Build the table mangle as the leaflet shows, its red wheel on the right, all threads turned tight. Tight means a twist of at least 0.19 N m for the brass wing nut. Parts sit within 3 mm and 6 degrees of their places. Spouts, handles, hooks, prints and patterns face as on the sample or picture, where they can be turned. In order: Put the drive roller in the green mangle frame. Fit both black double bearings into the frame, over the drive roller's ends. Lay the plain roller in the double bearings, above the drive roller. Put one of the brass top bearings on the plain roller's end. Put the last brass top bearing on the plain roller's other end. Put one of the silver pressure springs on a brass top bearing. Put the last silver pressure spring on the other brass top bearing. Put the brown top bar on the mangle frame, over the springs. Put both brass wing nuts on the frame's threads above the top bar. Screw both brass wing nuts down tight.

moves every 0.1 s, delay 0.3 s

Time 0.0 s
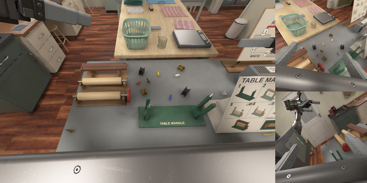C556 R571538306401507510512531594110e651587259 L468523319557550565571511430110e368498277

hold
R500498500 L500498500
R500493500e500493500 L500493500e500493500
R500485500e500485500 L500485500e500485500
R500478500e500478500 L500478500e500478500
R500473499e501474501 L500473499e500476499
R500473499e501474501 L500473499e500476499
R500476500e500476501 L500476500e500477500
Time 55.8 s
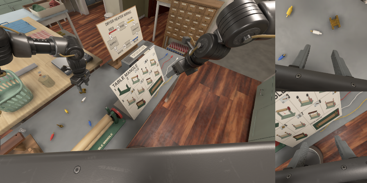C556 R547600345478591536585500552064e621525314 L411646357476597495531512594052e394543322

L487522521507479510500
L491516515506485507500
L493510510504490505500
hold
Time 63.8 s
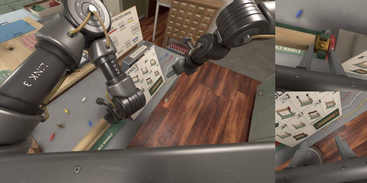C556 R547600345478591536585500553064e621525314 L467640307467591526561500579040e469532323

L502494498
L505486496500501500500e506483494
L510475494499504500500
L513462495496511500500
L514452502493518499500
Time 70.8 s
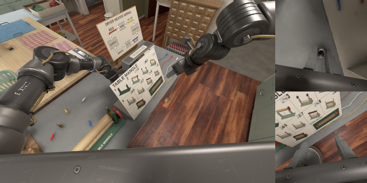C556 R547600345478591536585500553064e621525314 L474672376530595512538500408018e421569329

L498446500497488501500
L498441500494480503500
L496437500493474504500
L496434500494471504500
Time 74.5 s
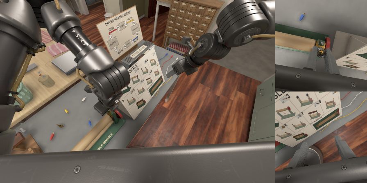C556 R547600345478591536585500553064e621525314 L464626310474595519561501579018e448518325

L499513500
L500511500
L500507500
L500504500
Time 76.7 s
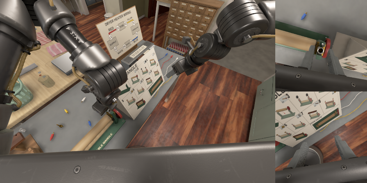C556 R547600345477590536585500553064e621525314 L460622311475595517554499584031e442515325

L438499513500484498500e426502477
L438503511500484499500e431507475
L437507508500484499500e435513472
L437511506499484499503e441515470
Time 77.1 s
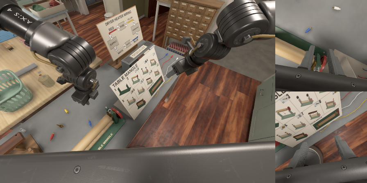C556 R547600345478591536585500553064e621525314 L439616318475596510536499593031e412510319

L437515504499485500500
L438517502500485500505
L440518499500484500500
L441520496500484501500
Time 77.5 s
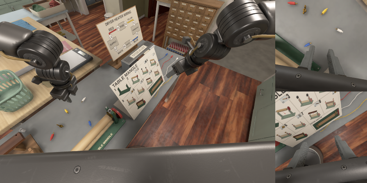C556 R547600345477591536585500553064e621525314 L414619321475597504514499599031e384515308

L441522494499484501500e464531469
L442524492499485501504e469530470
L442526490499484501500e472532470
L443527489500484502500e477529472
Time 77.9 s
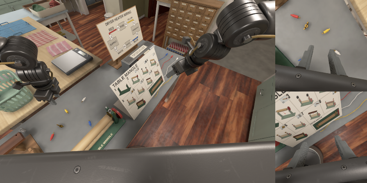C556 R547600345477591536585500553064e621525314 L386628321475597497490501599036e363527293

L445528486500484502500e480529473
L446529484500485502504e484529476
L447529482500485502500e487528478
L448530479500485503500e489526479
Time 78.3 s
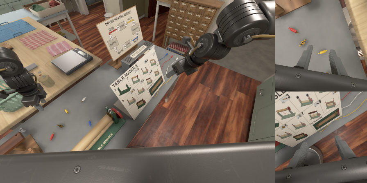C556 R547600345478591536585500553064e621525314 L366637318476597491471502596040e355536283

L450530476500484503500e491525482
Re500499500 L454528474499485503500e494522484
L460524473499487503500e495520484
L470518476500490503500
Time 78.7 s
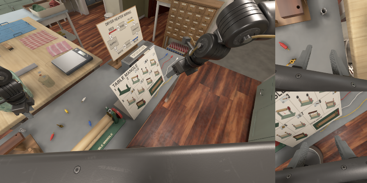C556 R547600345478591536585500553064e621525314 L344649311476596485451502587044e349547274

L480512482500493502500
L490506489500496501500
hold
hold
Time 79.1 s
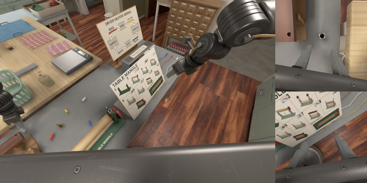C556 R547599345478591536585500553064e622525314 L328658300476595479435501576044e346555268

hold
hold
L499503499
L497508498
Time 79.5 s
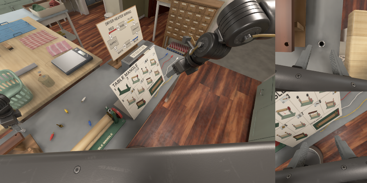C556 R547599345478591536585500553064e621525314 L325660297476595478433500574044e346556267

L496515496
L495519495501500500500
L494521495
L495519495
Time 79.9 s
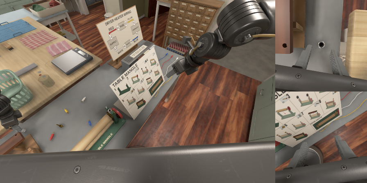C556 R547599345478591536585500553064e621525314 L324662297476594478433500574044e346556267

L496514497
L498508498
hold
hold
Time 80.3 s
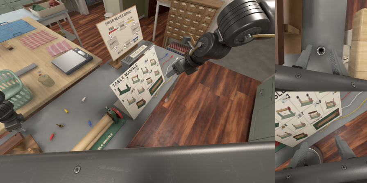C556 R547599345478591536585500553064e621525314 L322670295476595478433500574044e347560268

hold
L500500500500500500460
L500500500500500500460
L500500500500500500461
hold
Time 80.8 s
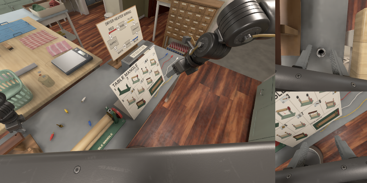C556 R547599345478591536585500553064e621525314 L321671295476595479433500574044e347561269

hold
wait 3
L500496500
L500491500
L501480500
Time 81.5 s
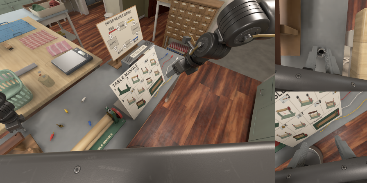C556 R547599345478591536585500553064e621525314 L321672295476595479433500574019e347561269

L502470499
L506459497
L510452494
L515454491
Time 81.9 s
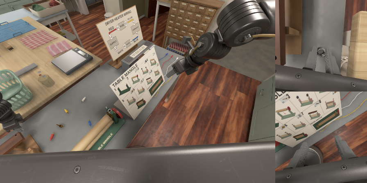C556 R547599345478591536585500553064e621525314 L322666295476595479433500574019e346559267

L519462490
L517474491
L512484494
L506493497499500500500e499496499
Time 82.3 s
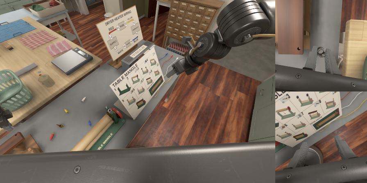C556 R547599345478591536585500553064e621525314 L326649292476595479433499574019e343553257

Le500496502
hold
hold
hold
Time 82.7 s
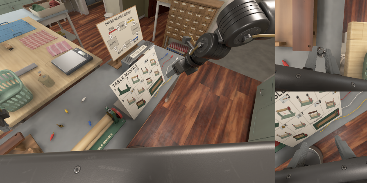C556 R547600345478591536585500553064e621525314 L330643290476595479433500574019e342552252

B497500500
B489500500
B477500500
B465500500
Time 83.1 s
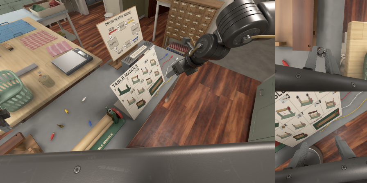C556 R547600345478591536585500553064e621525314 L330644290476595478433500574019e342552252

B454500499
B445500499
B439500499
B434500499
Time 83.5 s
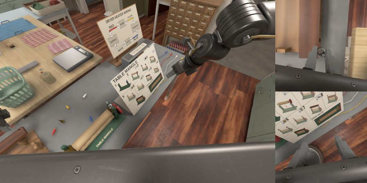C557 R547600345478591536585500553064e621525315 L330644289476594478433500574019e342551253

B433500499
B434500499
B437500500
B443500500
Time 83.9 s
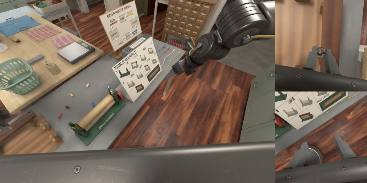C556 R547600345478591536585500553064e621525317 L330644290476595478433500574019e342552255

B452500499
B462500499
B473500500
B485500500
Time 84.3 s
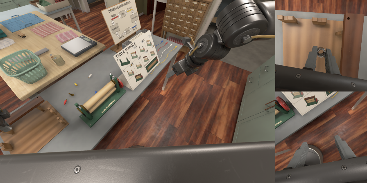C556 R547600346478590536585500553064e621525318 L330643290476595479433499574019e342552256

hold
hold
hold
hold
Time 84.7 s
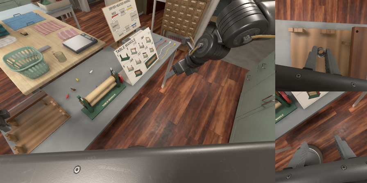C556 R547600346478590536585500552064e621525315 L330643290476595479433499574019e342552254

hold
hold
hold
hold
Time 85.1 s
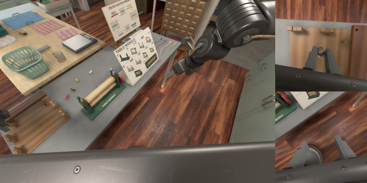C556 R547600345478591536585500553064e621525313 L330644290476595478433500574019e342552252

hold
L507498504500502500500
Re500500500 L516495508500505499500e501494507
L530491516501512498500e503490512
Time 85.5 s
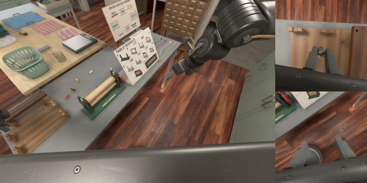C556 R547600345478591536585500553064e621525314 L330644290476595478433500574019e342552252

L542487523501518497500e504487517
L552484528501523496500e506486524
L557482531501526496500e507485528
L559482531501528497500e511484535
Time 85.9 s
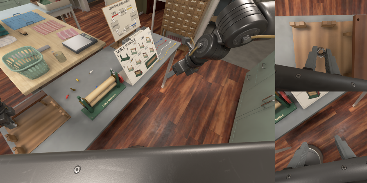C556 R547600345478591536585500553064e622525314 L338642295475595482442500581019e343550255

L560482530501528497500e515482540
L561482529501528498500e521475546
L561482529501528499500e525474548
L562483528501529500500e532473551
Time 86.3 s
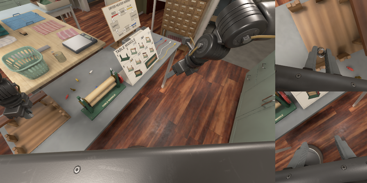C556 R547600345478591536585500553064e621525314 L361634306474596493474500597019e346544266

L562484527501528500500e538471550
L563483525501528501500e546471551
L563483523501527502500e551477549
L560485519501526503500e554475544
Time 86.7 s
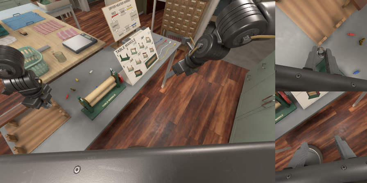C556 R547600345478591536585500552064e621525314 L386628317474597504514499599019e356534285

L554488516501523503500e556474537
L540490511501517503500e543480525
L526494506501511502500e527490515
L512497502501506500500
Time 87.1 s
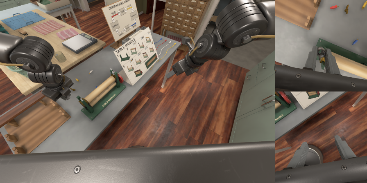C556 R547600345478591536585500552064e621525314 L410621326474595515549499587019e376523305

hold
hold
hold
hold
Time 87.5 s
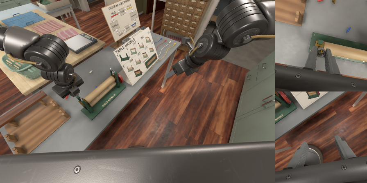C556 R547600345477591536585500553064e621525314 L419619328475595520561499579019e389517312

hold
hold
L500500500
L500500500
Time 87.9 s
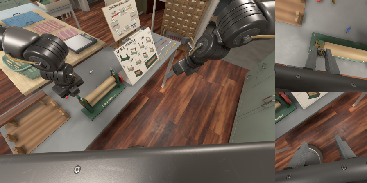C556 R547600345478591536585500553064e621525314 L420619328475595520561499579019e389517312

hold
hold
L501501500
L500504499
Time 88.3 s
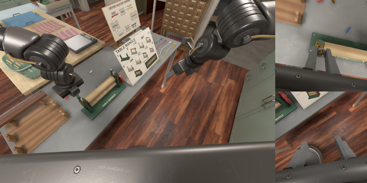C556 R547600345478591536585500553064e621525314 L420619328475595520561499580019e389517312

L500509499
L500513499
L500516499499500501500
L500518500
L500518499
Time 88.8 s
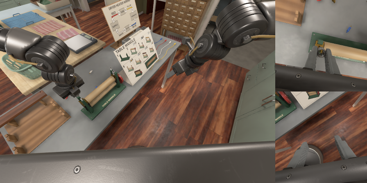C556 R547600345478591536585500553064e621525314 L420621328475595520561499579019e389519313

L500516499
L500515499
L500515500
L500513500
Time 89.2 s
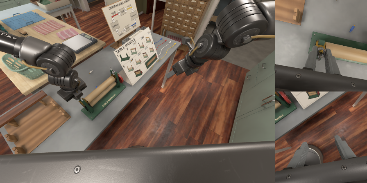C556 R547600345478591536585500553064e621525314 L420628328474595519561501579019e391525316

L500510500
L500507500
L500504500
L500502500
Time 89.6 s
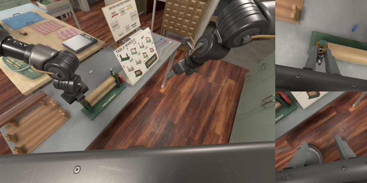C556 R547600345478591536585500553064e621525314 L420634328474595519561500580019e391530318

hold
hold
hold
L500499500500500500512
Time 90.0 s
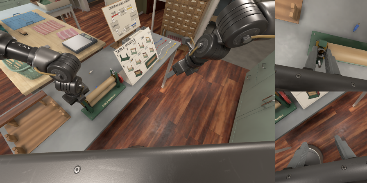C556 R547600345478591536585500553064e621525314 L420636328474595519561500579019e391532318

hold
hold
L500500499
L501498499
L501495499
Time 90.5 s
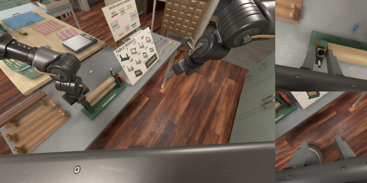C556 R547600345478591536585500553064e621525314 L420636328474595519561500579031e391532318

L503488498e504487499
L505480496500498499500e505480497
L500474496501494498500
L488471500502489496500
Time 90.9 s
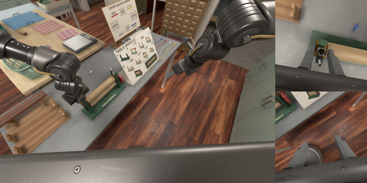C556 R547600345478591536585500553064e621525314 L420634328474595519561500580031e392531318

L471474504502484494500
L455480507502479492500
L444487509502476492500
L438492510502475492500e446507447
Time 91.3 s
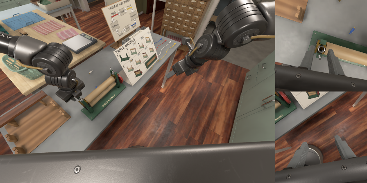C556 R547600345477591536585500553064e621525314 L418624327476595518552497585031e388523314

L437496508502475492511e456511450
L438500506501474492500e463514454
L438504503501474493518e470517460
L437507501501474494500
